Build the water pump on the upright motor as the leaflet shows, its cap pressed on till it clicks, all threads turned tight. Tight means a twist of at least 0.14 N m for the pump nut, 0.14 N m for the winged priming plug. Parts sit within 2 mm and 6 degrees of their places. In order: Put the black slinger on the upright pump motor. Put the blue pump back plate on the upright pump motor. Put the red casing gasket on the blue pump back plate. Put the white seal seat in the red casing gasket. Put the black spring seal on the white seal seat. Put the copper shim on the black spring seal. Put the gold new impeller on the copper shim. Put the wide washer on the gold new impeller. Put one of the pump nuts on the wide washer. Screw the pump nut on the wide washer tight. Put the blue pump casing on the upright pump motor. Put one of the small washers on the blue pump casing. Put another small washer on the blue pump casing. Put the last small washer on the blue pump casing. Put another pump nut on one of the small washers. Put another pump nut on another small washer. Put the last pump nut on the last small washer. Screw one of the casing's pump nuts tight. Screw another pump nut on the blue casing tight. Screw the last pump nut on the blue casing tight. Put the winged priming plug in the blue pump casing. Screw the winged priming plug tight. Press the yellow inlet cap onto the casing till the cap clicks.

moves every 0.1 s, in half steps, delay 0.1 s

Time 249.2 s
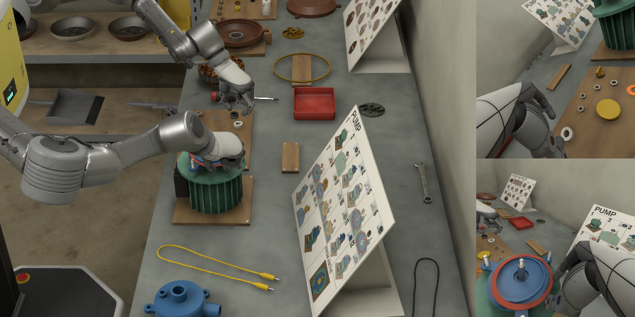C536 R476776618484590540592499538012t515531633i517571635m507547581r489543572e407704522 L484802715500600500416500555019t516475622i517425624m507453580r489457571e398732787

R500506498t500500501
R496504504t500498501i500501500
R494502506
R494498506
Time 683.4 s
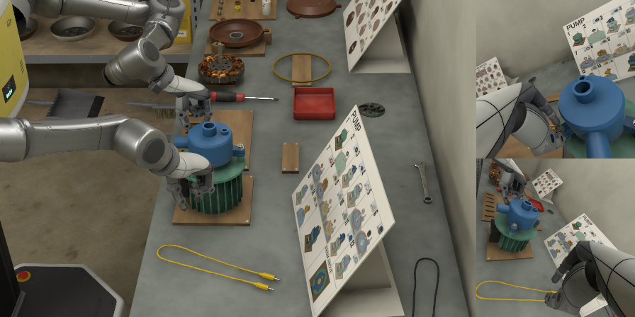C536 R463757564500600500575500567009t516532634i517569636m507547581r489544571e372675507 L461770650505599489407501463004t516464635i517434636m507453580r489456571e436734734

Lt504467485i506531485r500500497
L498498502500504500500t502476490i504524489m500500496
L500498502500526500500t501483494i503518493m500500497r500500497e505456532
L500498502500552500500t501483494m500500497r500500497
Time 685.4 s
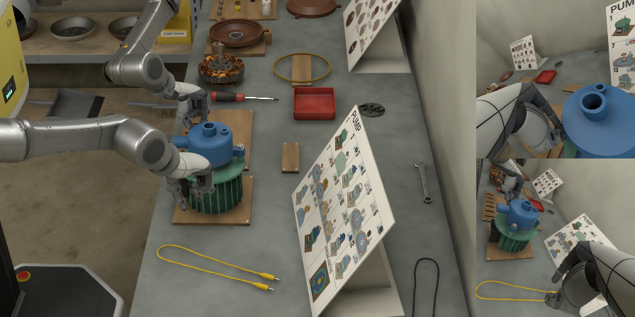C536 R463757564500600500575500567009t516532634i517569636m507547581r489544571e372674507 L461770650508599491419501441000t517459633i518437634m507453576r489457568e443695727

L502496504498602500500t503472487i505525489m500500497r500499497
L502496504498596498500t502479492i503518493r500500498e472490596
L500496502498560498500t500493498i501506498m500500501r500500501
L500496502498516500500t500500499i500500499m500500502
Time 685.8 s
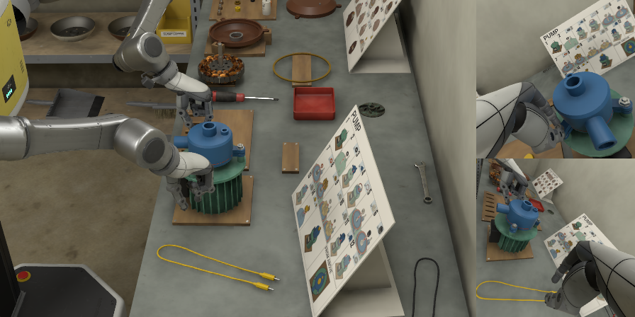C536 R463757564500600500575500567009t516532634i517569636m507547581r489544571e373674507 L461770650500599489400500506000t517460633i517436634m507453573r489456564e438693743

L498498500498462500500t500500499i500499500r500500502
L496498500498420500500t500500499e523518426
L494498500498400500500i500499500
L494498500500398498500t499501501i499497501m500500505r500500505e522518402
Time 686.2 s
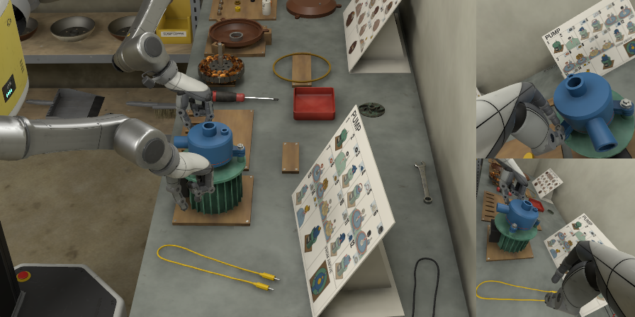C536 R463757564500600500575500567009t516532634i517569636m507547581r489544571e372674508 L461770650504599488407499463003t516463633i517434634m507453575r489456567e442697732

L496498498502398500500t500496500i500502500m500500504r500500504e516502394
L496498498504404500500t501488497i502510497m500500501r500499500e510480400
L496498500504440500500t502475490i504523491m500500497r500500497
L498496502502486500500t503468484i505528486r500500497e500474476
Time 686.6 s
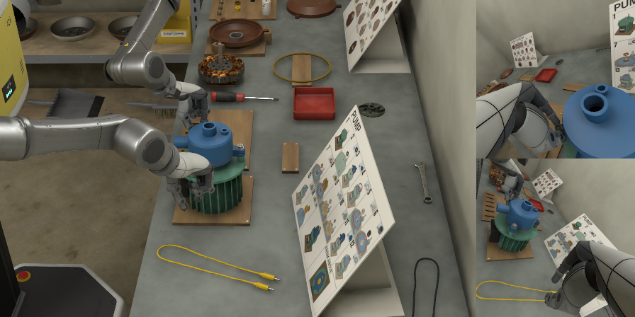C536 R463757564500600500575500567009t516532634i517569636m507547581r489544571e373674508 L461770650510599493444500417000t517461634i518436634m507453578r489456569e444695716

L500496504500538500500t503471486i505527487m500500497r500500497e496462516
L500496506500578500500t503471487m500500497r500500497
L500496506500598500500t503472487m500500497r500499497
L502496506500604500500t503473488i505525489m500500497r500499497
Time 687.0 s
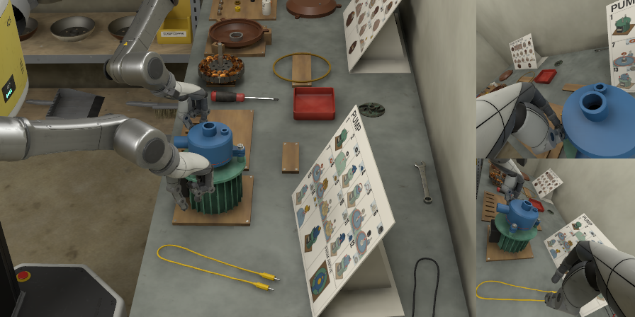C536 R463757564500600500575500567009t516532634i517569636m507547581r489544571e373674508 L461770650507599490420500440000t517460633i517437634m507453574r489456565e442689724

L502496504500604498500t502475489i504523490m500500497r500499497
L500496502498596498500t502481493i503516494
L500496502498560500500t501493498i500505498m500500501r500500501
Lt500501500i495500500m500500502
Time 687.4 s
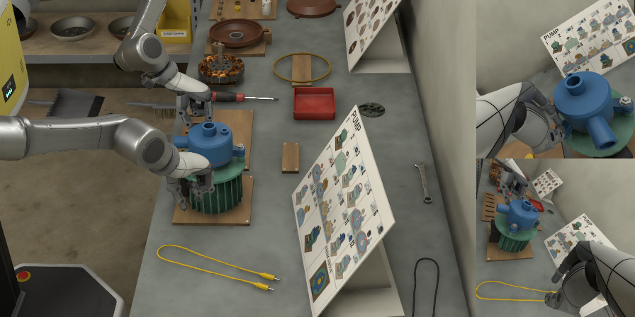C536 R463757564500600500575500567009t516533634i517569636m507547581r489544571e373674507 L461770650499599489400500508000t517460633i519436634m507453571r489455562e438689742

Li498500500
Li499499500
Lt500500499i500499499
hold
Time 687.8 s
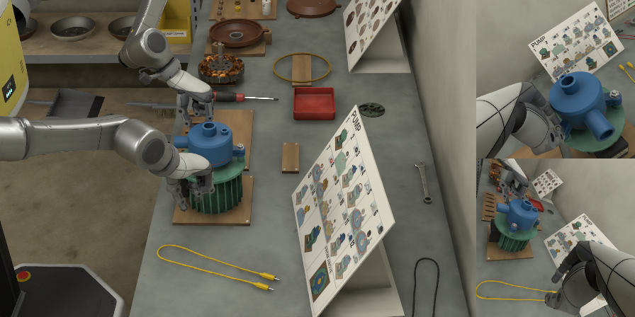C536 R463757564500600500575500566009t516532634i517569636m507547581r489544571e373674507 L461770650499599489400500509002t516462634i517435635m507453572r489455563e438689742

R498498504
L498498502
Lt499505502i499497502m499500508r500502508
L498496504t500500501i500498501m499500507r500502507
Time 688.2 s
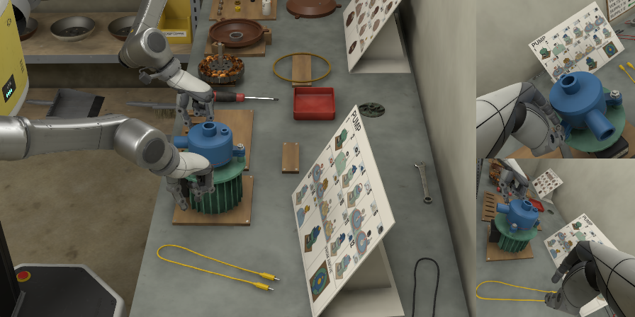C536 R463757564500600500575500567009t516532634i517569636m507547581r489544571e373674508 L461770650499599488400500509004t516464633i517433634m507453574r489456565e438689742

Lt500494499i501505499m500500503r500500503
L498498502t500502500i499500500m500500502r500500502
Li499498501
Lt499506501
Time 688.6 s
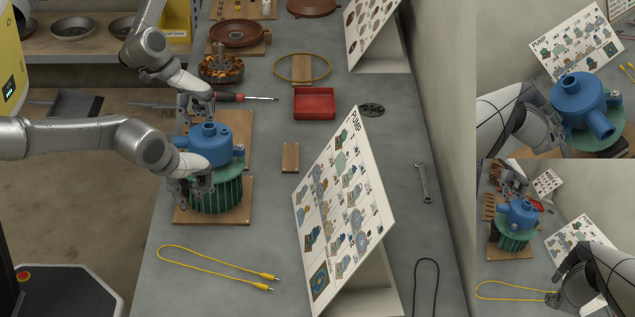C536 R463757564500600500575500567009t516532634i517569636m507547581r489544571e373674508 L461770650499599488400500509004t516464634i517433635m507453579r489457570e438689743

L496498502500480500500e506498480
L496498502498442500500
L496498500500414498500e525510414
L496498498502406498500
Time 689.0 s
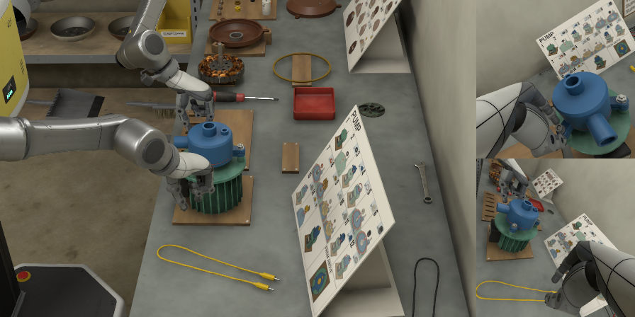C536 R463757564500600500575500566009t516532634i517569636m507547581r489544571e372674507 L461770650502599487402499482010t515468634i516431636m507453580r489457571e441690734

L494498496502404500500t500498500i500502500e520516406
L494500498502404500500
L494498500502424498500t501495500i501504500
L494498502502462500500t501495499i501505499
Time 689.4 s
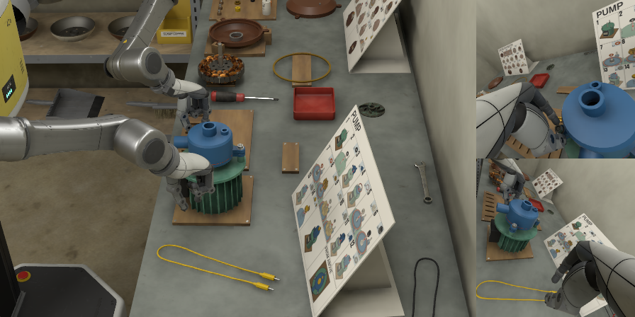C536 R463757564500600500575500567009t516532634i517569636m507547581r489544571e373674508 L461770650510599492438500421006t516466635i517433636m507453580r489457571e444694717

L496498504502488500500t501486496i502514496m500500497r500499498
Lt502479492i503522491m500500496r500500497
L498498502500522500500t502482494i503519493r500500497e498490508
L500498502500560500500t501484495i503516494m500500497r500500497
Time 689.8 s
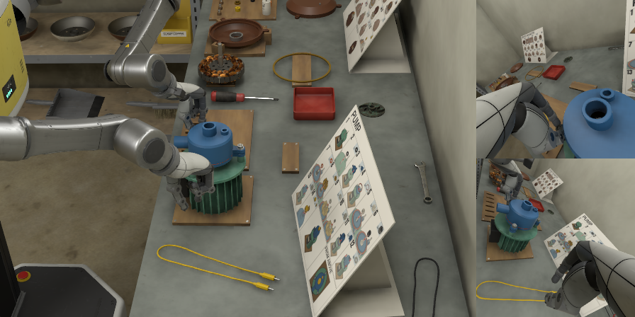C536 R463757564500600500575500567009t516532634i517569636m507547581r489544571e373674508 L461770650510599493441500419000t517461633i517437635m507453577r489456569e444693717

L500498504500586500500t501485495m500500497r500500497
L500498504500596500500t501487496i503514495m500500497r500500497e485484584
L502498504498598500500t501489496i502513495m500500497r500499497
L502498502498598500500t500491497i501511496m500500497r500499497e474488596
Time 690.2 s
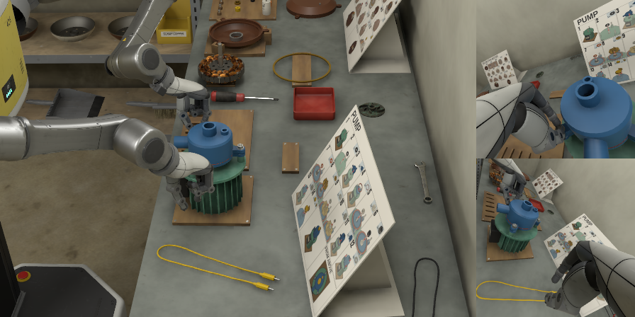C536 R463757564500600500575500567009t516532634i517569636m507547581r489544571e373674508 L461770650503599489403500477000t517461634i518437635m507453573r489456565e441689733

L500498502498574500500t500495498i500506498m500500499r500500499
L498498502498536500500t500499500i501500500m500500502r500501502
L496498500496486500500t500500499i501500500
L496498500496436500500t500501500i500499500e519510446
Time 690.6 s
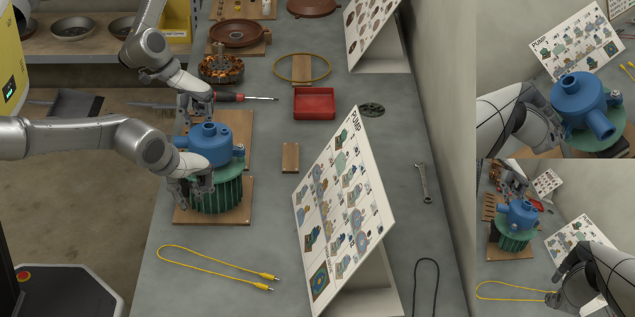C536 R463757564500600500575500566009t516532634i517569636m507547581r489544571e372674507 L461770650499599489400500509001t516462634i518436635m507453573r489456565e438689741

L496500500498406500500
L496498498500398500500t500501500i500499499e524516400
L494500498502396500500i500499500
L494498498502396500500e512520402
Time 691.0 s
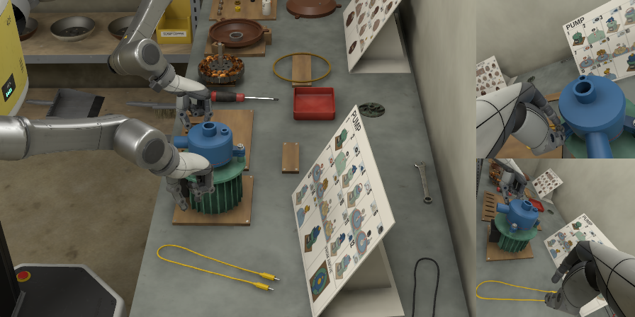C536 R463757564500600500575500567009t516532634i517569636m507547581r489544571e373674508 L461770650507599489420499439004t516464634i518434635m507453574r489457566e443692724

L494498500504420500500t501490497i501510497m500500505r500500504
L496496502504462500500t502477492i503523491m500500502r500499502
L498496504502512500500t504467485i506533483m500500498r500499498e498476494
L498496506500560498500t503469486i505530485
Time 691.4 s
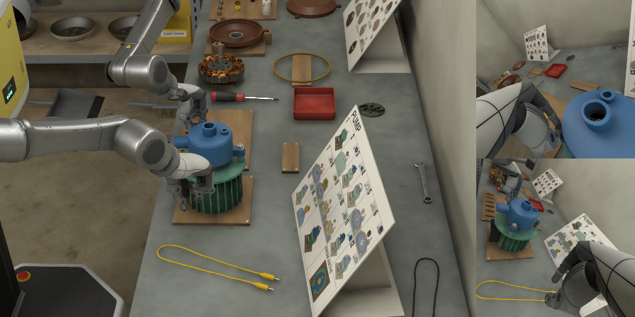C536 R463757564500600500575500567009t516532634i517569636m507547581r489544571e372674508 L461770650510599493442500419000t517460633i517437634m507453576r489456567e444692716

L500496506500590498500t503471487i506529486m500500497
L500496506500600500500t503473488i505526488m500500497r500499497
L502496504500602500500t502476490i504523490m500500497
L502498504498602500500t502480492i504520492m500500497r500499497
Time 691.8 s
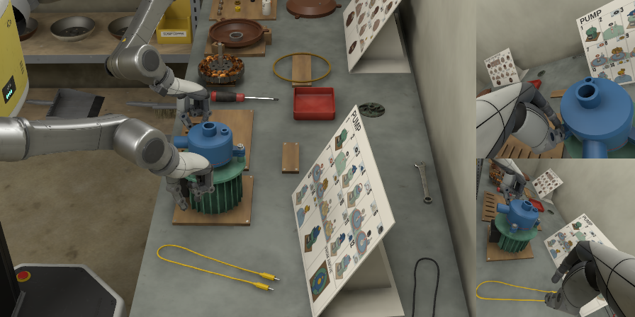C536 R463757564500600500575500567009t516532634i517569636m507547581r489544571e372674508 L461770650504599489406500465000t517460633i517437634m507453572r489455563e441689732

L500496504498580500500t501489496i502511496m500500499r500500499e475496580
Lt500499500i500501500m500500502r500501502
L498498500498486500500t500501500i499500500
L498498500498438500500t500501500e519510446
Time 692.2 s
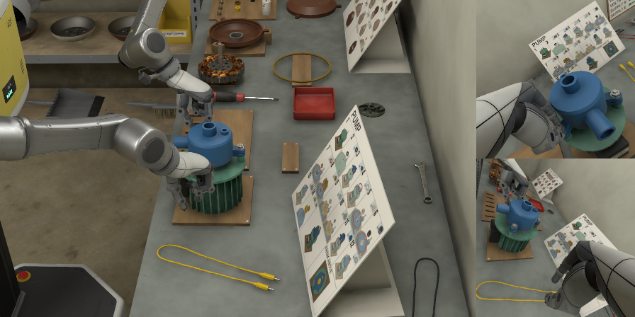C536 R463757564500600500575500566009t516532634i517569636m507547581r489544571e372674507 L461770650499599489400500508001t517461634i517435635m507453572r489455563e438688741

L496498500498408500500i500500499
L494498500500398498500t500500499i500500499e524518402
L494500500502396498500t500499499
L496498498502396500500t500498499e512522404
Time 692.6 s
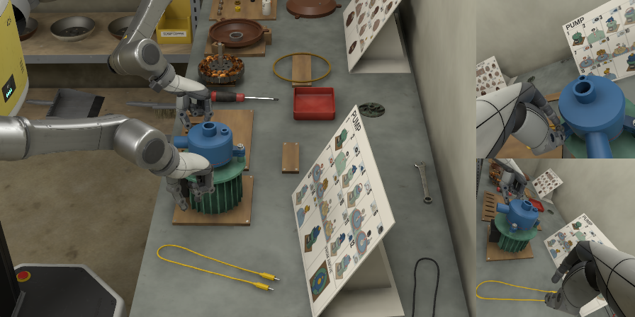C536 R463757564500600500575500567009t516532634i517569636m507547581r489544571e373674508 L461770650507599489415500447004t516463633i517434635m507453573r489456564e443692723

L496498498502420500500t501488497i501510497m499500506r500501506
L496498500502462500500t503474490i504523490m500500503r500500503
L498496504502512500500t504465483i507534482m500500499r500499499e500480500
L500496506502560500500t504467483r500500497
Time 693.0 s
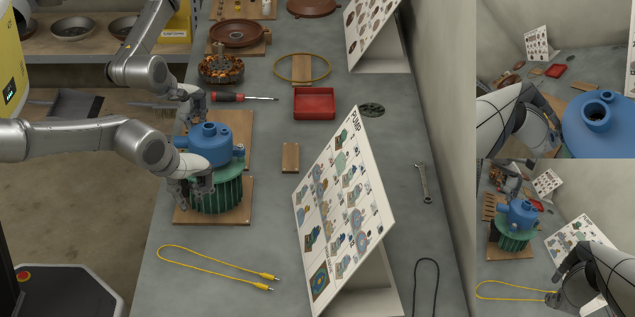C536 R463757564500600500575500567009t516532634i517569636m507547581r489544571e372674508 L461770650510599493445500416000t517459633i518436634m507453576r489456568e444693716

L500498506500590500500t504467483i506532483m500500497r500499497
L500498506498602500500t504468484i506530485m500500497r500499497
L500496504498604500500t503470486i505528487m500500497r500499497
L502496504498604498500t503473488i505526488m500500497r500499497e472490600
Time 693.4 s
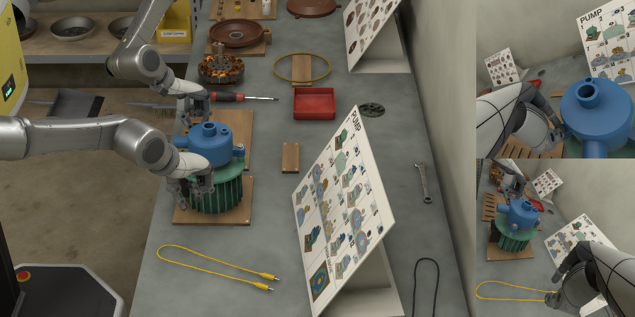C536 R463757564500600500575500567009t516532634i517569636m507547581r489544571e373673508 L461770650504599489406500466000t517460633i517437634m507453572r489455563e441689733

L500498504498580498500t501486495i502514495m500500499r500500499
Lt500499500i499500500m500500502r500500502
Lt500501500i500500499
Li500500499
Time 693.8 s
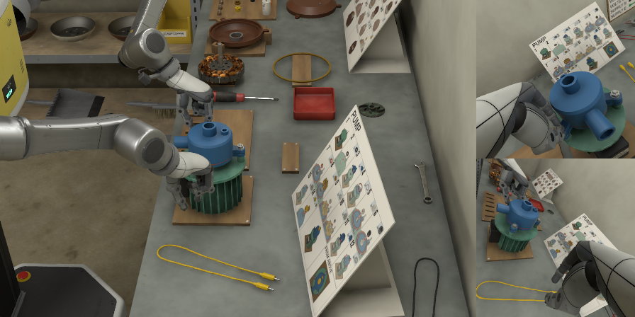C536 R463757564500600500575500566009t516532634i517569636m507547581r489544571e372674507 L461770650499599488400501510001t517461633i517435635m507453571r489454563e438688742

L498498502t500500499i500500499
hold
Lt500500499
L498498502500478500500t500501500i500499500
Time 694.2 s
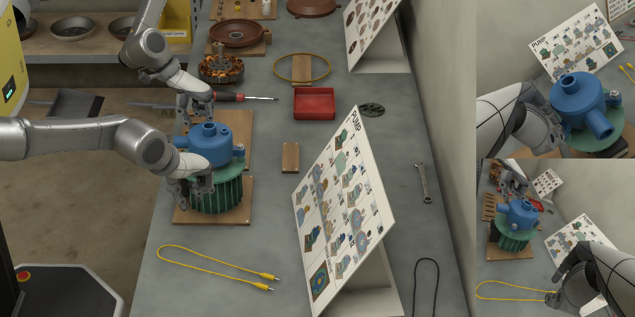C536 R463757564500600500575500567009t516532634i517569636m507547581r489544571e372674508 L461770650499599488400500509002t517462633i517434634m507453572r489454564e438688743

L498498502500440500500e519508442
L496500500500410500500t499505502i499495502m499500508r500502508
L494498498500400500500t499502501i499497501r500502507e524514402
L494498498502398500500t500493499i501506499m500500504r500501504
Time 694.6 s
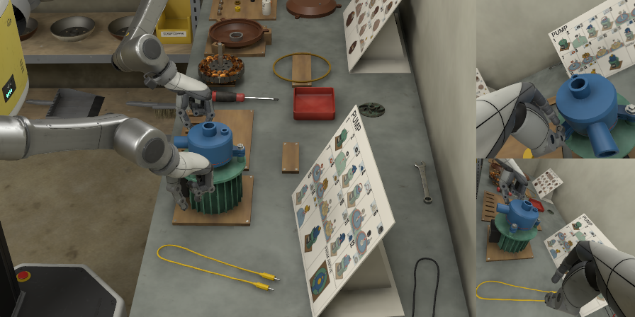C536 R463757564500600500575500567009t516532634i517569636m507547581r489544571e373674508 L461770650504599487407499464007t516466634i517431635m507453577r489456568e442691728

L494498498502398500500t502482494i503517494m500500497r500500497e515520408
L494500500504422500500t500502501i500499501m500500501r500500501
L496498502504460500500t500495499i500502500m500500502
Lt501481493i502517494m500500499r501500500
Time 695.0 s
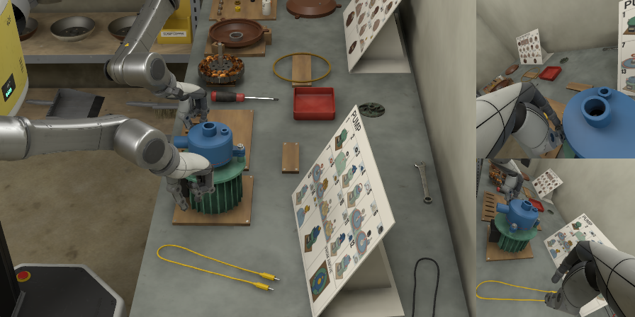C536 R463757564500600500575500567009t516532634i517569636m507547581r489544571e373673508 L461770650510599493446500416003t516463634i517434635m507453579r489456571e444694715

Lt504466484i506532484r500500497
L498498502500522500500t504467483m500500496
L500498504500562500500t504468485i506528486m500500497r500500497
L500498506500590500500t503471487i505527487m500500497r500500497e491480574
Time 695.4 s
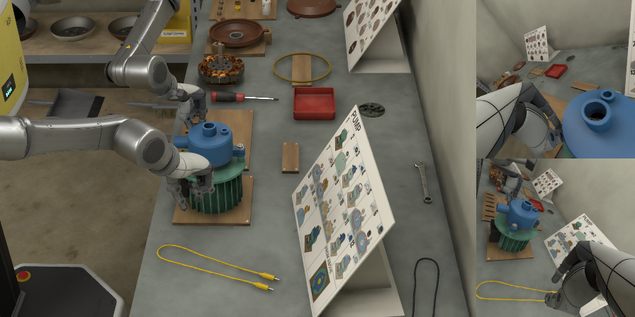C536 R463757564500600500575500567009t516532634i517569636m507547581r489544571e373673508 L461770650509599492431500428000t517460633i517437634m507453575r489456567e444693719

L502498506498600500500t503473488i505525488m500500497
L502498504498602500500t502475490i504522491m500500497r500499497e478484594
L502498502498604500500t502478491i503519492m500500497r500499497
L500496502498580500500t501489496i502510496m500500499r500500499
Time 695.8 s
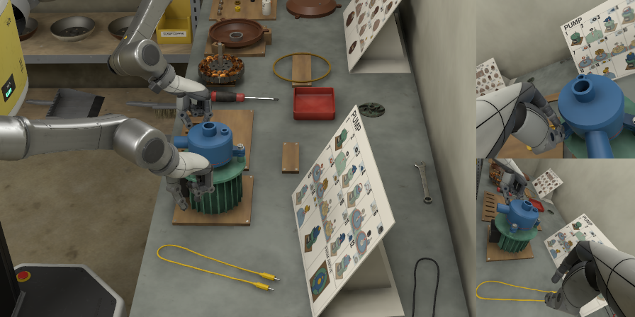C536 R463757564500600500575500567009t516532634i517569636m507547581r489544571e372674508 L461770650502599489401500483000t517460633i517437634m507453572r489456564e439689738

L500496502498538498500t500500499i501500500m500500502r500501502
L498498502498486500500t500501500e504500490
L496498500498438500500i500499500
L496498498498410500500t500499500e525512412
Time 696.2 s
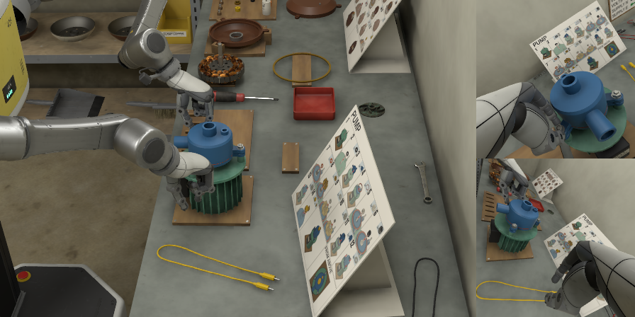C536 R463757564500600500575500566009t516532634i517569636m507547581r489544571e372674507 L461770650500599488400500498002t516462633i518435635m507453573r489456565e440689738

L494500498500398500500t500500499i499499500
L494498500502396500500t500498499i499501499e518516398
L494498500502396500500i500502499
L496498500502420500500t501489497i502510497m500500505r500500505
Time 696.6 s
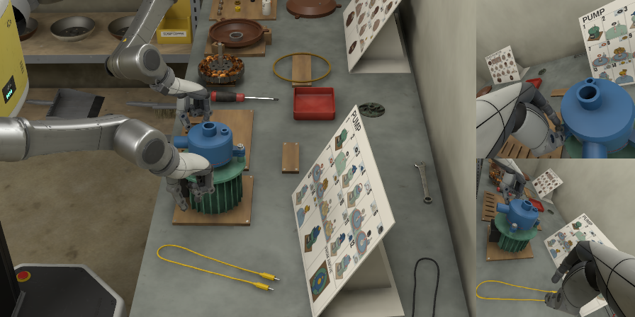C536 R463757564500600500575500567009t516532634i517569636m507547581r489544571e372675508 L461770650509599491433499426003t516463633i517435634m507453574r489456565e443693719

L496498500t502474490i504522491m500500502r500500502
L498498502502512500500t504465483i506533483m500500498r500499498e498472492
L500498504502562500500t504466483m500500497r500500497
L500498506500592500500t504467483m500500497r500500497
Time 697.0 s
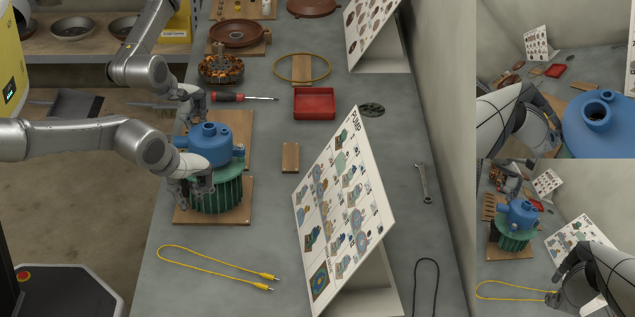C536 R463757564500600500575500567009t516533634i517569636m507547581r489544571e372674508 L461770650509599492437500422000t517460633i518437634m507453574r489456566e443690718

L500498506498600500500t504467484i506530484m500500497r500499497
L502498504498602500500t503469485i505529485m500500497r500499497
L502498502498602500500t503472487i505526487m500500497r500499497e476494600
L500498502498580498500t501485495i502514495m500500499r500501500
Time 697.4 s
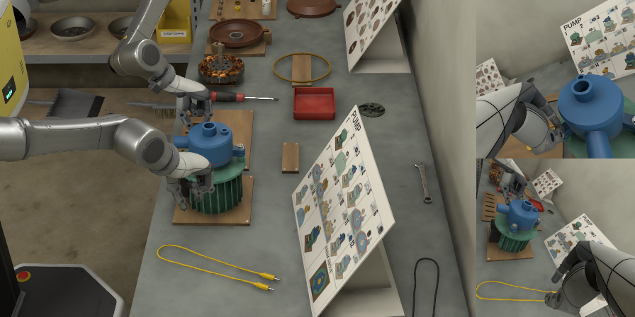C536 R463757564500600500575500567009t516532634i517569636m507547581r489544571e373674508 L461770650500599489400499493000t517460633i518437634m507453571r489455562e439688737

Lt500499500i500501500m500500502r500501502
L498498502498486500500t500501500i501500500m500500502
L496498500498438500500i500499500e517508444
L496500500498408500500t500500499
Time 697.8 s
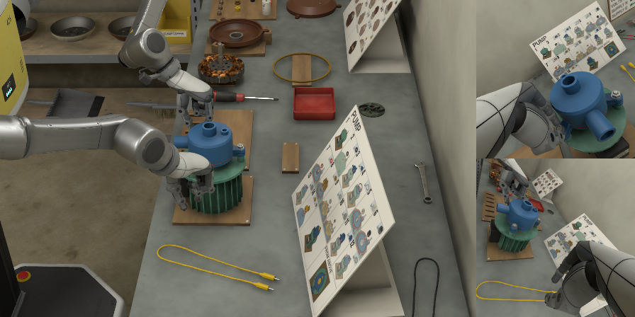C536 R463757564500600500575500566009t516532634i517569636m507547581r489544571e373674507 L461770650500599488400500498002t517462633i518435634m507453572r489456564e440689737

L494498500500398500500e522516400
L494498500502396500500t500498500i500499500m499500508r500500507
L496498500502396500500t500493499i500505499m499501505r500500505
L496498500502420500500t501482495i502515495m500500502r500499502
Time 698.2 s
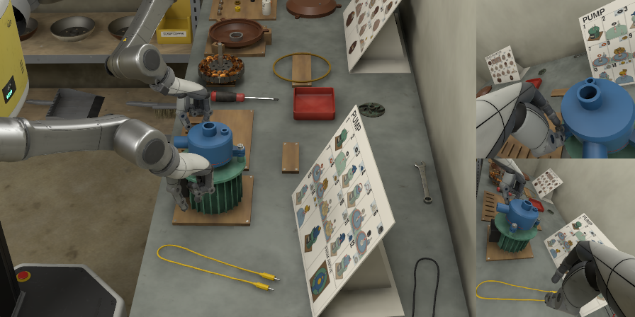C536 R463757564500600500575500567009t516532634i517569636m507547581r489544571e372674508 L461770650508599490427499432003t516463633i517434634m507453576r489456568e443693719

Lt503470487i505527488m500500497r500500497e503504460
L498498502502512500500t504466483i506531484m500500497r500500497e498468490
L498498504502560500500t504468484i506529485m500500497r500500497
L500498506500592500500t503469486i506529486m500500497r500499497
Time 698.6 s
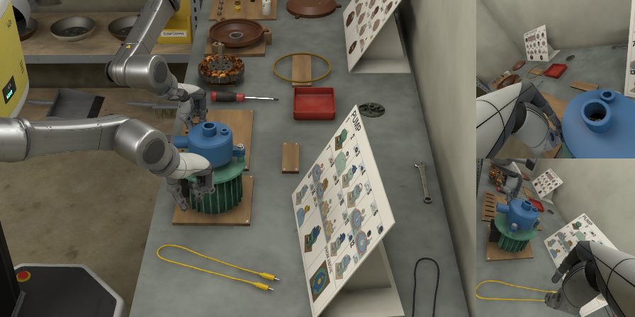C536 R463757564500600500575500567009t516532634i517569636m507547581r489544571e373674508 L461770650509599492437500422000t517460633i517437634m507453575r489456566e443690718

L502498506500602500500t503471487i505527487m500500497r500499497
L502498504498602500500t503473488i505525488m500500497r500499497
L502498504498602500500t502476490i504522491m500500497r500499497
L500498502498580498500t501487496i502511496m500500499r500500499e477496580
